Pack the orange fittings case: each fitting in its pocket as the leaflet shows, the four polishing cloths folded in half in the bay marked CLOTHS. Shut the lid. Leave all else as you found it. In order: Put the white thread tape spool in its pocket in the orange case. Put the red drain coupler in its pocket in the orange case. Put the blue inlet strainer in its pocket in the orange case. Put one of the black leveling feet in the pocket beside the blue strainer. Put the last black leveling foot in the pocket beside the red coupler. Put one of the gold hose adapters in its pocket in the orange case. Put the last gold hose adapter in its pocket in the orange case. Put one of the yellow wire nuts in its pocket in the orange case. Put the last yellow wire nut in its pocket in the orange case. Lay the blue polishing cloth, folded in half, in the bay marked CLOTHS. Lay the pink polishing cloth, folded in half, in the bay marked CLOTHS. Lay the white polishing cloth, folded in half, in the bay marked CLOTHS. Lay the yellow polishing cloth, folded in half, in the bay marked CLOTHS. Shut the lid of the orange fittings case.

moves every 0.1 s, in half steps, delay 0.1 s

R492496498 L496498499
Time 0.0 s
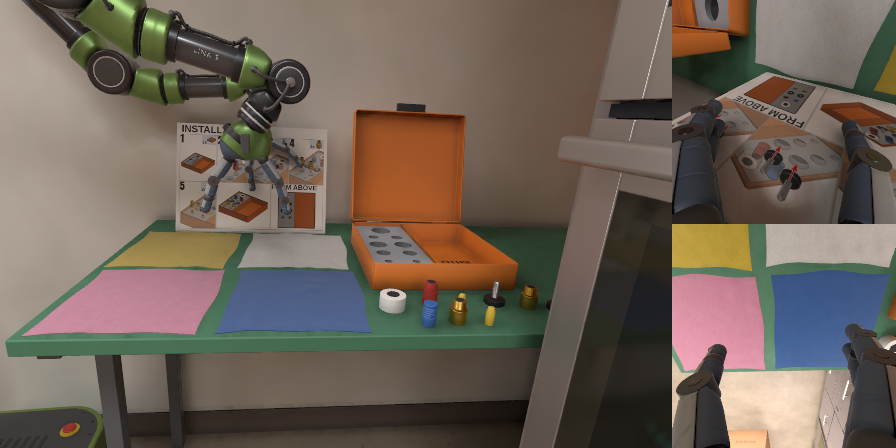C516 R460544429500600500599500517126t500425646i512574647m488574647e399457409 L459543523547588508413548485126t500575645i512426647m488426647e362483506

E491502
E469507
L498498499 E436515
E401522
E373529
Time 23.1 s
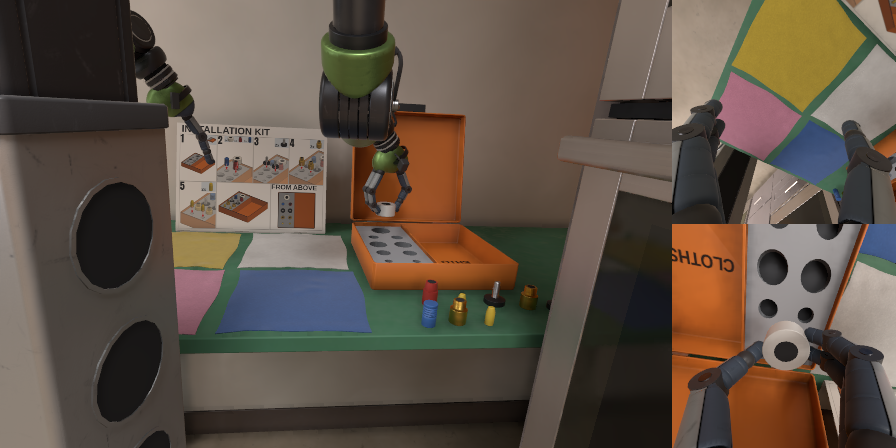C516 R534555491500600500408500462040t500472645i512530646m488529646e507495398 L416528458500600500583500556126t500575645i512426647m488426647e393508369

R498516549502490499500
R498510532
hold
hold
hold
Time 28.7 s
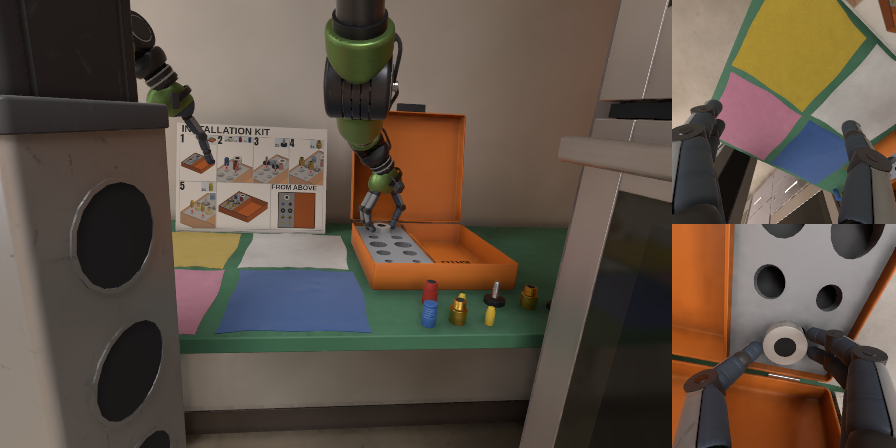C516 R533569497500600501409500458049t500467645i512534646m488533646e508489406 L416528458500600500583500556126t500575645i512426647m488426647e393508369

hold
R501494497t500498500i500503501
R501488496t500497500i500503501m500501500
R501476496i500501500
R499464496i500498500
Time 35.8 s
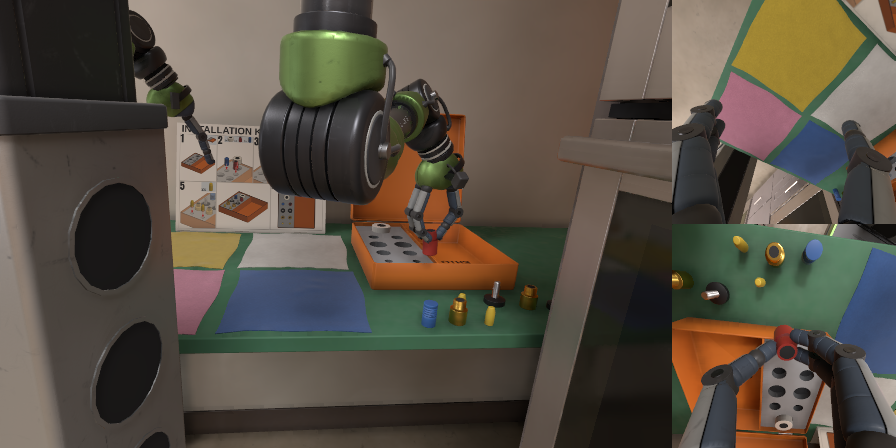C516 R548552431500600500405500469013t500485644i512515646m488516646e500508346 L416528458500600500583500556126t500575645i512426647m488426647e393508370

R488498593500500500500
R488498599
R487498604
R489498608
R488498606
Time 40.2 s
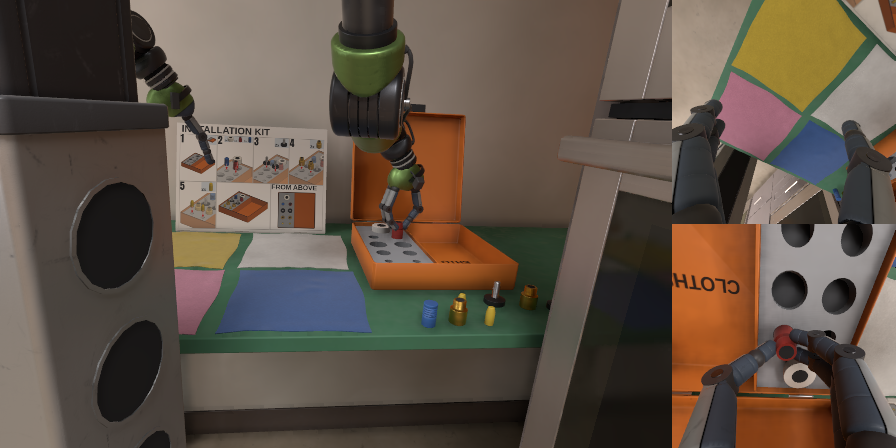C516 R542565483494600497405494469013t500485645i512514646m488515646e511495396 L416528458500600500583500556126t500575645i512426647m488426647e393508369

R499506498
R499506498
R499506498
R499506498
R499498498
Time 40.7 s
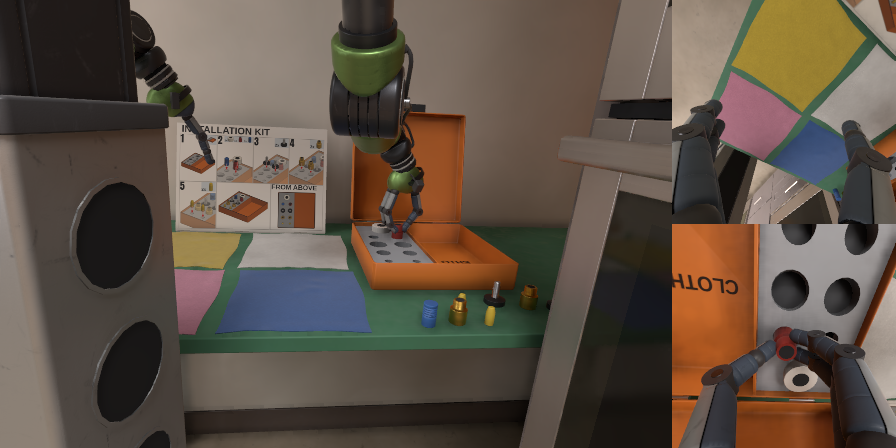C516 R542566483494600497405494469013t500485645i512515646m488515646e511495396 L416527457500600500583500556126t500575645i512426647m488426647e393508369

hold
hold
hold
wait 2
Rt500506498i500494498m500492497
Rt500503499i500497499m500497499
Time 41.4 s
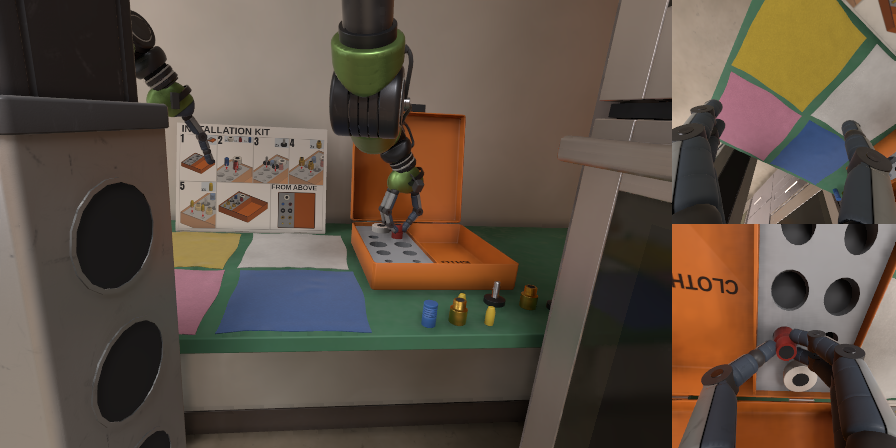C516 R542566483494600497405494469014t500484645i512515646m488516646e511495396 L416527458500600500583500556126t500575645i512426647m488426647e393508369

Rt500499500i500501500m500501500
Rt500498500i500502500m500502500
Rt500497500i500503500m500503500
Rt500496500i500504500m500504500
Rt500492500i500508500m500507500
hold
Rm500505500
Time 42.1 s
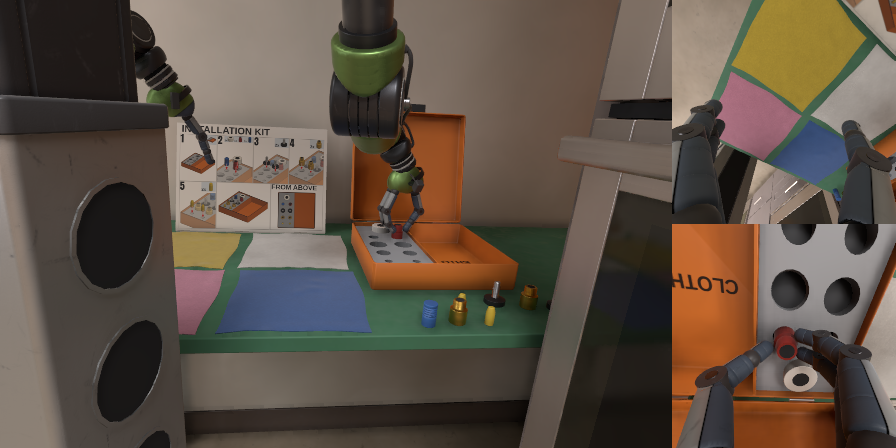C516 R542566483494600497405494469029t500476645i512522646m488523646e511495396 L416528458500600500583500556126t500575645i512426647m488426647e393508369

hold
Rt500499500
R501492497
R499482498
R499472498i500501500
R499468498
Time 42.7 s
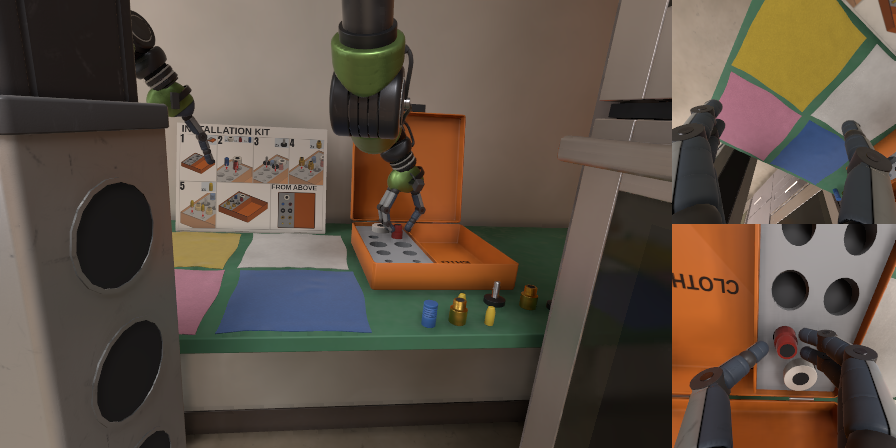C516 R542564483494600497405494469033t500474645i512524646m488525646e511496396 L416528458500600500583500556126t500575645i512426647m488426647e393508369

R499468498
R499470498
R499478498
Rt500500501
hold
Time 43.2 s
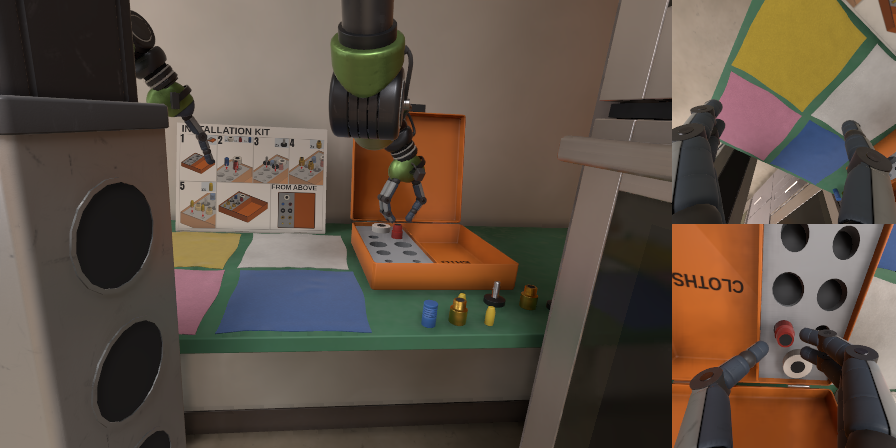C516 R542559484495600497405494469034t500474645i512525646m488525646e511496395 L416527458500600500583500556126t500575645i512426647m488426647e393508369

hold
hold
R498488482501504497500t500497500i500502500m500502500
R498478465504506492500i500503500m500503500
R496472444505508490500
R497472436505510490500
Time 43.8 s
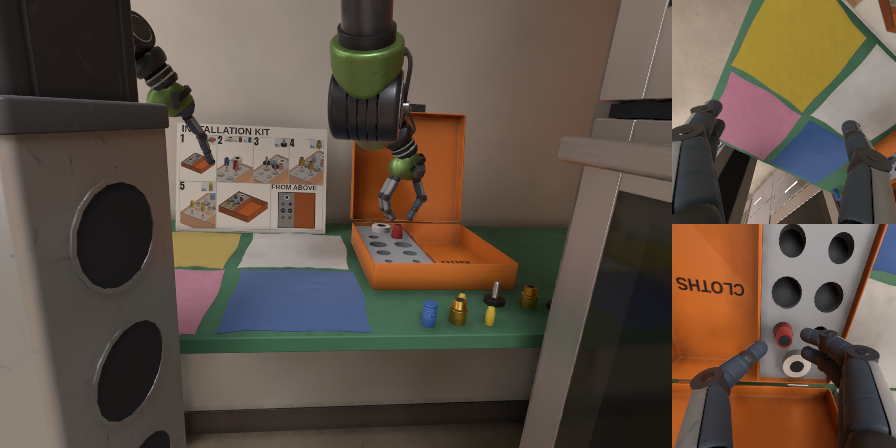C516 R542556479498600499404497472039t500471646i512527646m488528647e509499390 L416528458500600500583500556126t500575645i512426647m488426647e393508369

R497482425502512495500
R500490420501514497500
R500498409500516500500
R502500402500518500500
R501502394500520500500
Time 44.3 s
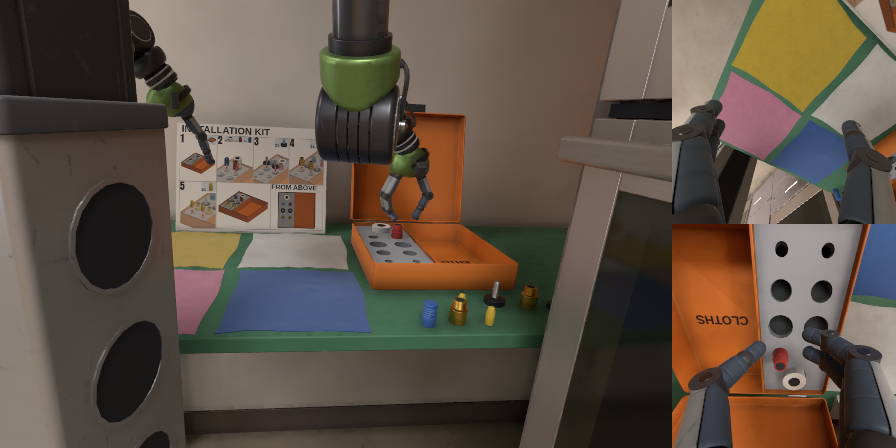C516 R542554464500600500402500480040t500471646i512528646m488528647e506505374 L416528458500600500583500556126t500575645i512426647m488426647e393508369

R501502387500522500500
R502502383500524500500
R503504380498526501500
R503504380498526501500
R502506383498526501500
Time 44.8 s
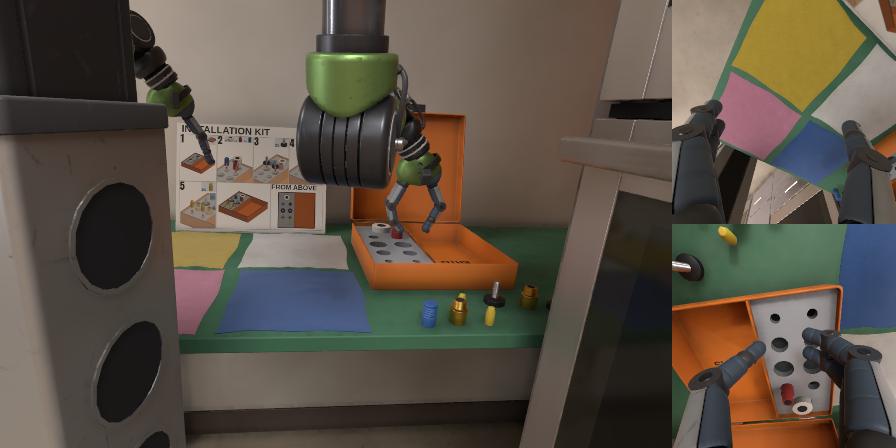C516 R543555438500600501400500499040t500471646i512528646m488528647e503508354 L416527457500600500583500556126t500575645i512426647m488426647e393508369

R503506387497524499500
R503508391497522499500
R503508398497522499500
R502510406500520500500
R503512416500518500500
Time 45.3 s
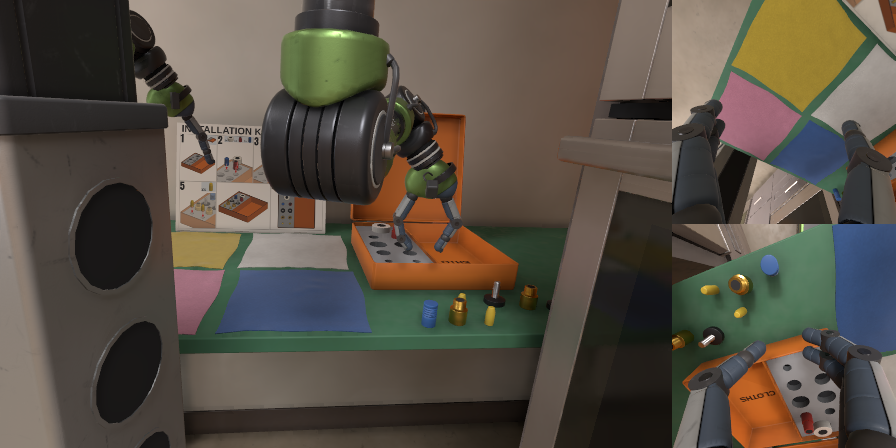C516 R543556417500600500401500515040t500471646i512528646m488528647e497507337 L416527457500600500583500556126t500575645i512426647m488426647e393508370

R502516425500514500500
R501528434500512500500
R500542445500510500500
R501550453500508500500
R501552461500506500500
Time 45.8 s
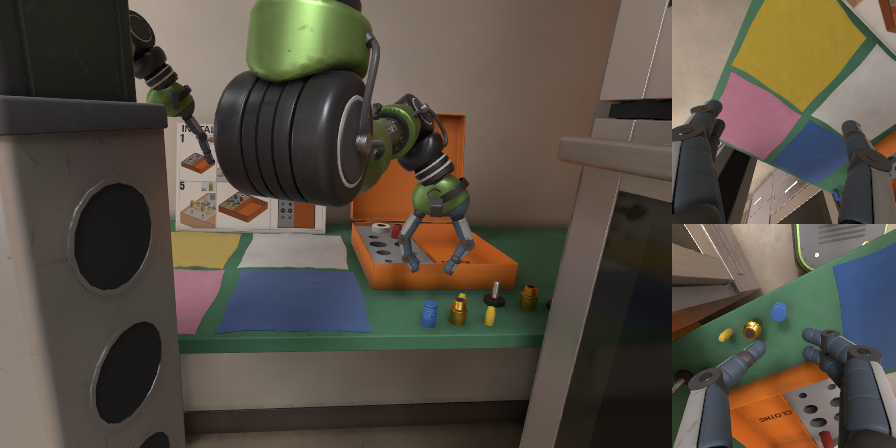C516 R544562403500600500403500524040t500471646i512528646m488528647e491505328 L416528458500600500583500556126t500575645i512426647m488426647e393508370

R502550474
R499548485
R500548494
R499544498
R499532498
